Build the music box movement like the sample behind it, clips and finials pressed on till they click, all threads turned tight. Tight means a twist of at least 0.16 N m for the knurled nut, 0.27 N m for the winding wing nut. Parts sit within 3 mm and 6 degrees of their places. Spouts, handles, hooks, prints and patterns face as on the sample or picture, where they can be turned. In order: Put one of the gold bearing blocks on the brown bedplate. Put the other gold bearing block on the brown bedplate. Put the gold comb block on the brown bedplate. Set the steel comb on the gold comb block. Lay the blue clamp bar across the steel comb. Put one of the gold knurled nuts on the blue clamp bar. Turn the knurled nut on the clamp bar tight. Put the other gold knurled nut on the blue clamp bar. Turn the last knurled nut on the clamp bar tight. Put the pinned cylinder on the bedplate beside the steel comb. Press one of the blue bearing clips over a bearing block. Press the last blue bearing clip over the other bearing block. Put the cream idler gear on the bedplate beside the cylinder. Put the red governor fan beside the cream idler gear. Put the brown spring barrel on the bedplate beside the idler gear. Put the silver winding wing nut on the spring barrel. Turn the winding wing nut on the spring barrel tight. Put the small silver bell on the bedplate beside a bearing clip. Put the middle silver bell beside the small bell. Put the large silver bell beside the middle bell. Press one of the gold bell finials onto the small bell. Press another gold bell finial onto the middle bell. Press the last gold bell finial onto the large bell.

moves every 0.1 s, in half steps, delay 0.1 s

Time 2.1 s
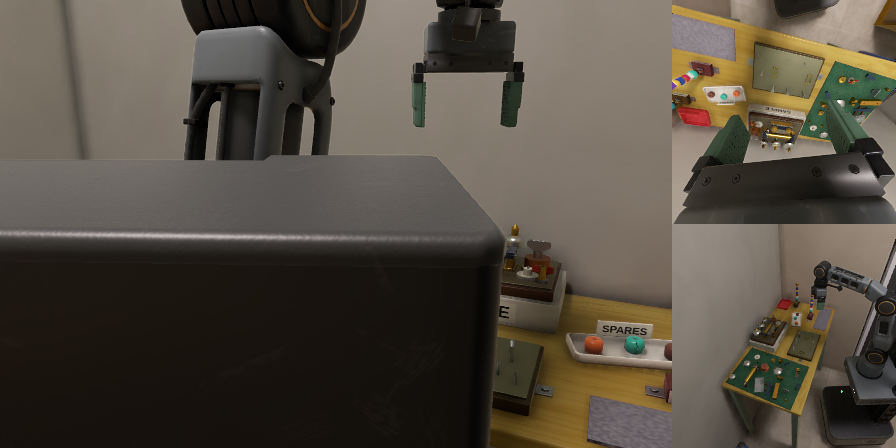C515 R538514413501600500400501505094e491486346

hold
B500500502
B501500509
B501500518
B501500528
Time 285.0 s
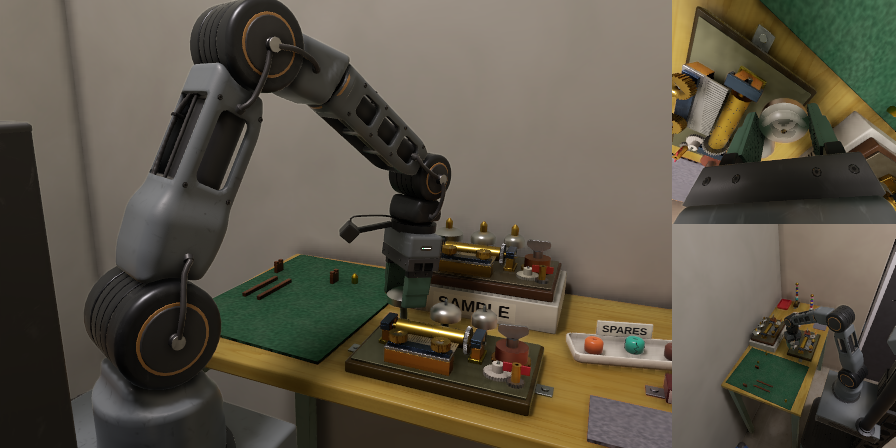C515 R527585451491600497466500594054e477492405

R500510500
R500510500
R500510500
R500508500
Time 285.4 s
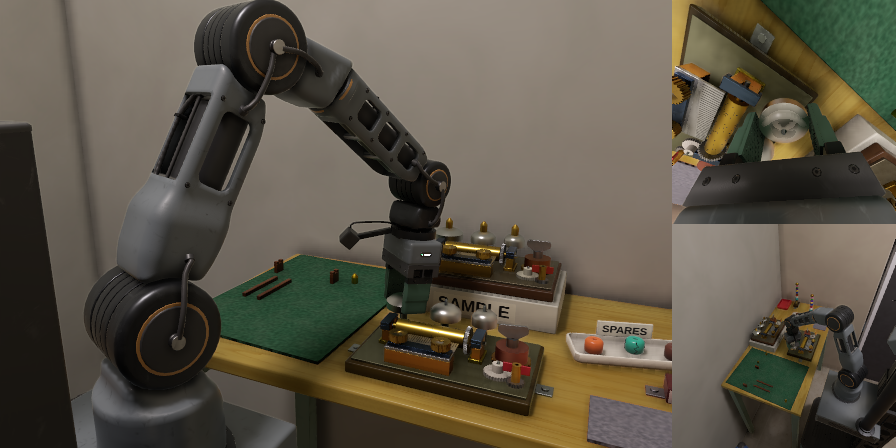C515 R527588451491600497466500594054e477493405

R500508500
hold
hold
R500504500500500500510
R500502500500500500508
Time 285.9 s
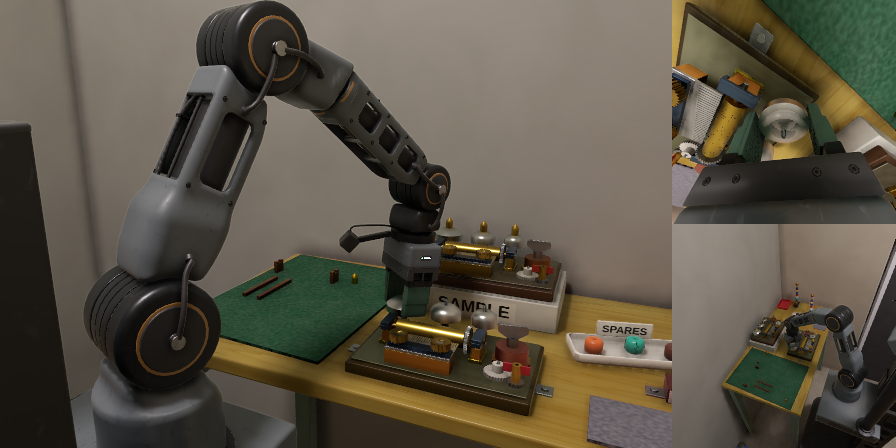C515 R527588451491600497466500594054e478493406

R500500500
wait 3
R500500500
hold
hold
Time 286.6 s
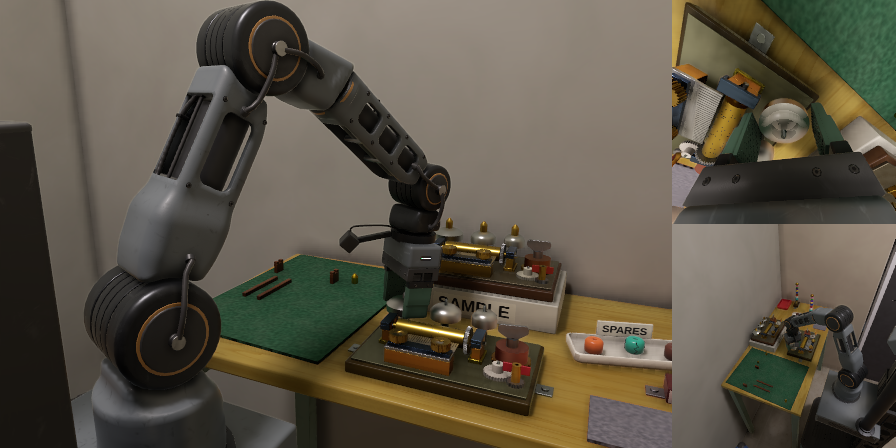C515 R527588451491600497466500594062e478493406

R500488500
R499476503
R497458514
R490448530499500498463
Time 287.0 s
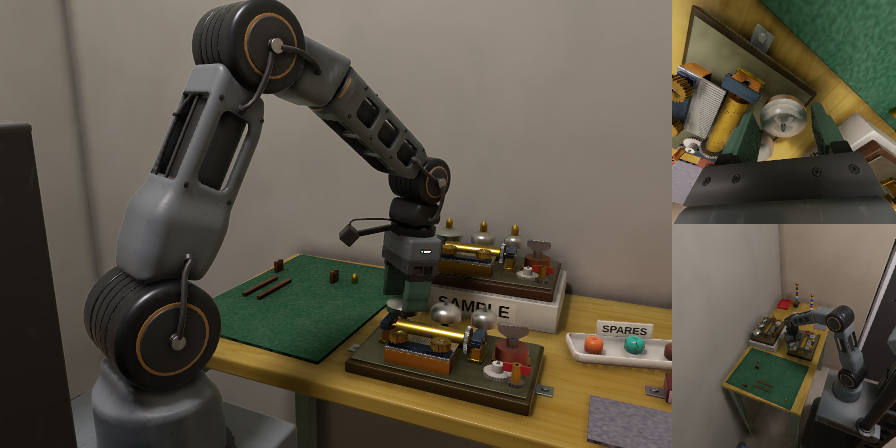C515 R527583452491600497466500594062e476492405

R481458559
R473476585501500497500
R471492596502500496500
R470498599502500496500
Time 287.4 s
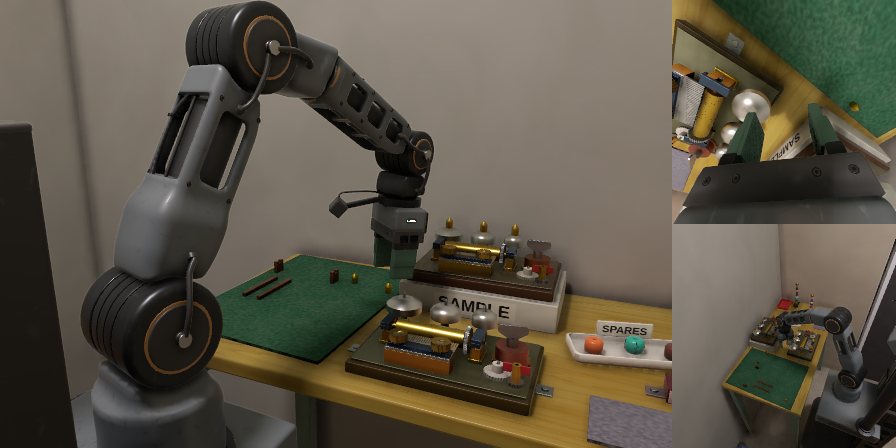C515 R521577468494600497466500594047e474493410

R470500599502500496500
R470502602
R468502600502500496500
R468504600502500496500
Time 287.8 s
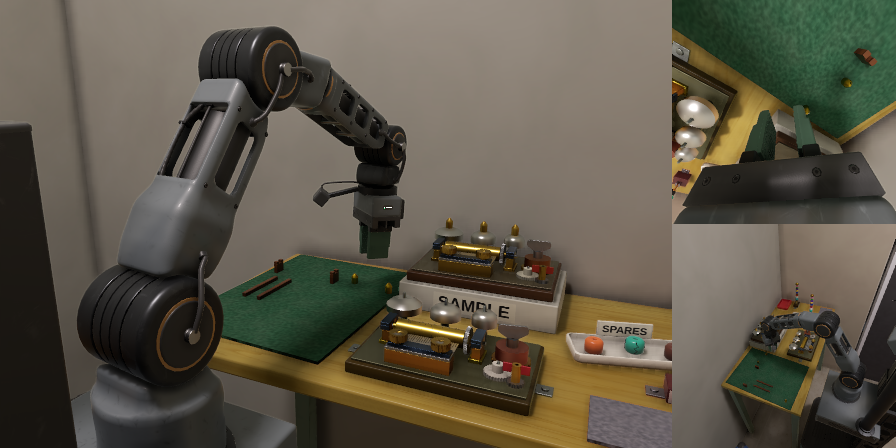C515 R514577490496600498466501594025e475500422

R472516595502500496500
R474530587502500496500
R482550561502500496500
R489562535503500498500
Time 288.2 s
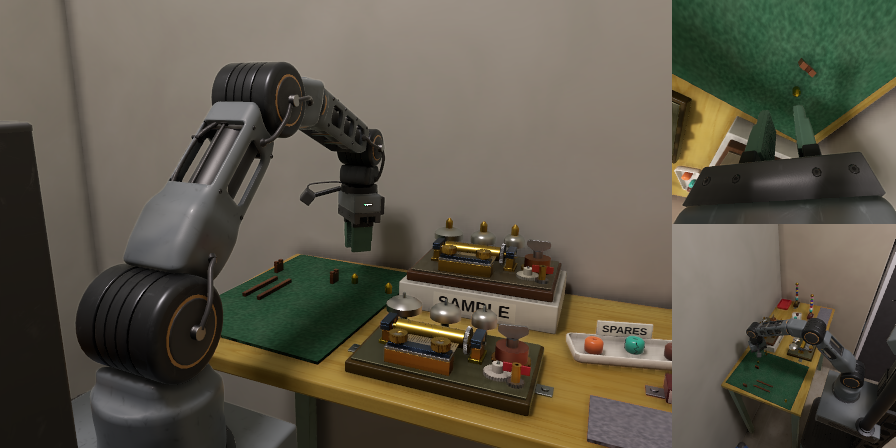C515 R509583507499600499467501594025e475509434

R497552514503500498500
R500532504
R502514499
R502506499
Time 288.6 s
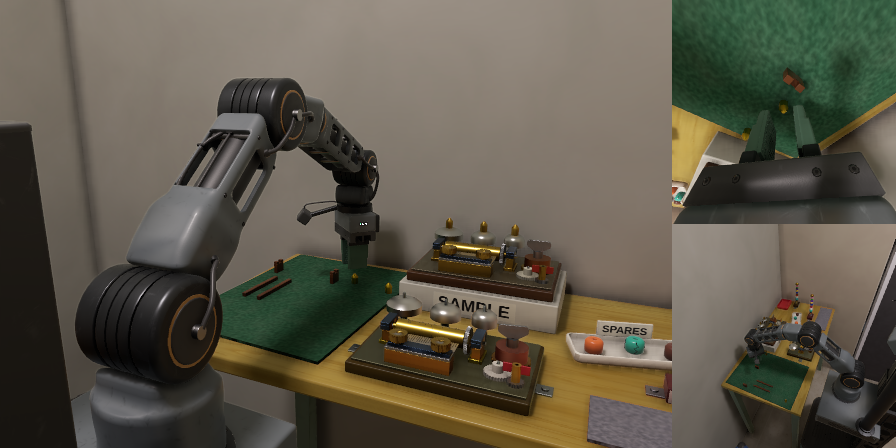C515 R508591509500600500466500594025e475512437

hold
hold
R500506500
R500512500
R500526500
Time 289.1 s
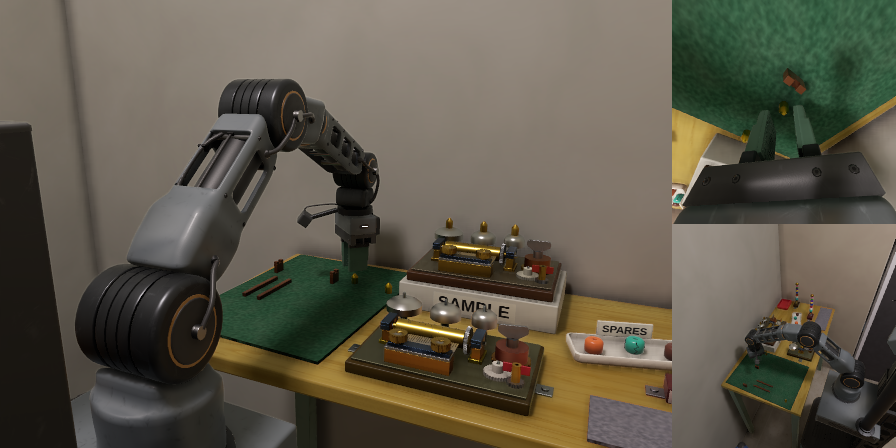C515 R508593509500600500467500594025e476512437

R500534500
R500528500
R499516498
R500506500
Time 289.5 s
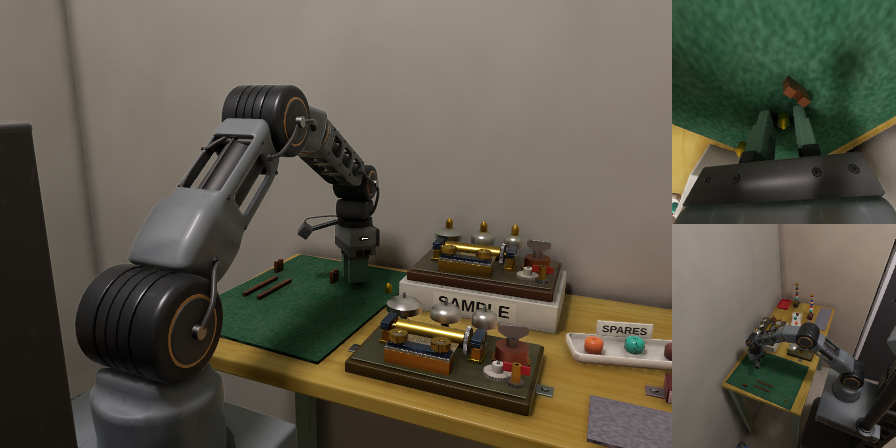C515 R508598509500600500467500594025e476514439

R500502500
hold
R500500500500500500483
hold
hold
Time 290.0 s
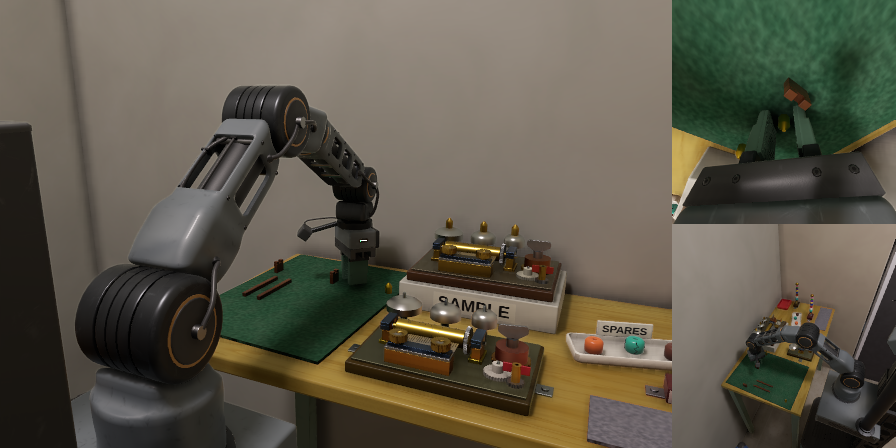C515 R508599509500600500466500594025e476514439

hold
hold
hold
R500498500
R500488500
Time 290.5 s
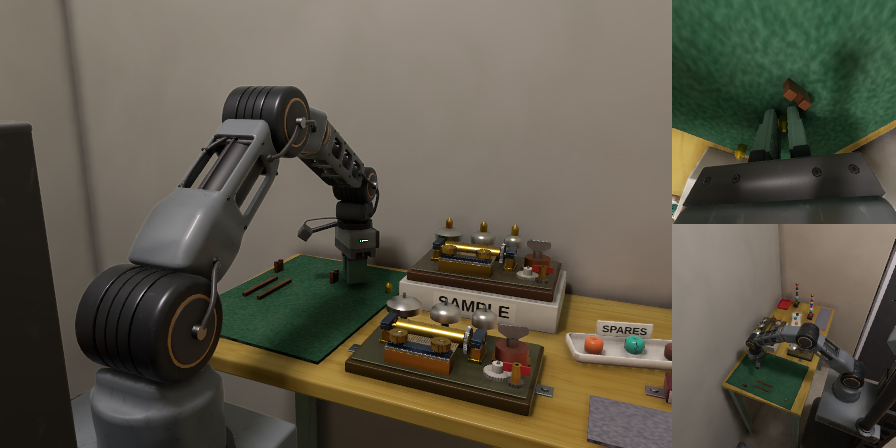C515 R508599509500600500466500594012e476514439

R500474500
R502450499
R502428496
R509412485
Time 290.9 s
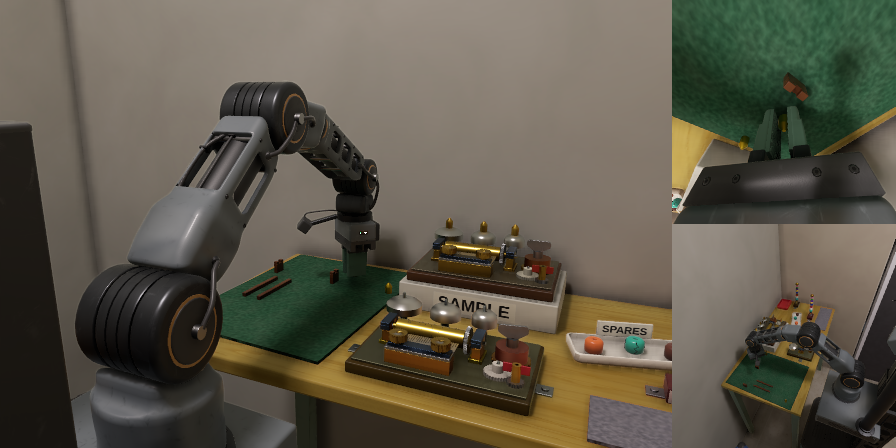C515 R508591509500600500466500594012e475511436

R522412467
R539438442
R552470420
R557490410
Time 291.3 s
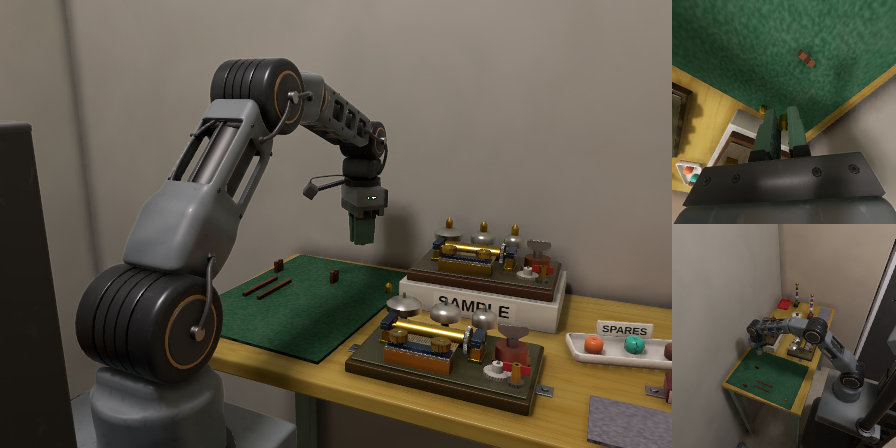C515 R514575500500600501466499594012e476503426

R557496407
R559500406
R559500406
R559500406
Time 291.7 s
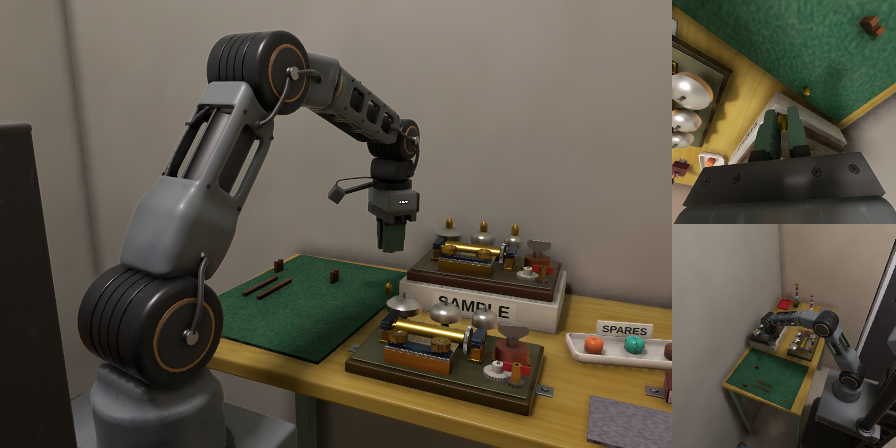C515 R527575480500600501467499594012e478497416

R560500408
R560500408
R558500409
R558500409
